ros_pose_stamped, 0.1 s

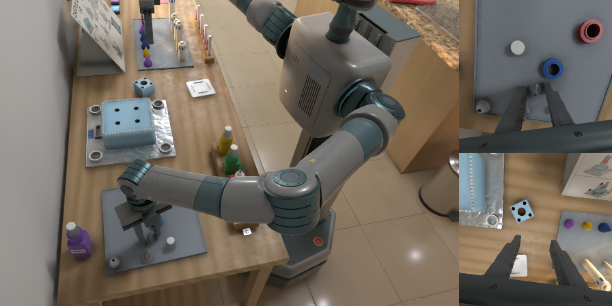R 458 -498 1067, 0 0 -100, -26 -96 0, 56. L 693 164 880, -1 0 -100, -99 -11 1, 35. Base. Camera 768 632 1767, -35 -55 -75, -89 45 9
right_pose: {position: {x: 0.4582, y: -0.4976, z: 1.0674}, orientation: {x: 0.991, y: -0.133, z: 0.002, w: 0.000}}
right_gripper: {position: 0.0562}
left_pose: {position: {x: 0.6928, y: 0.1642, z: 0.8801}, orientation: {x: 0.746, y: -0.666, z: -0.003, w: 0.001}}
left_gripper: {position: 0.0354}
base: {forward: 0.0000, left: 0.0000, turn_left: 0.000}

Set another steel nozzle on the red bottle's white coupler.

right_pose: {position: {x: 0.4578, y: -0.4977, z: 1.0675}, orientation: {x: 0.991, y: -0.133, z: 0.002, w: 0.000}}
left_pose: {position: {x: 0.6926, y: 0.1640, z: 0.8712}, orientation: {x: 0.746, y: -0.666, z: -0.002, w: 0.000}}
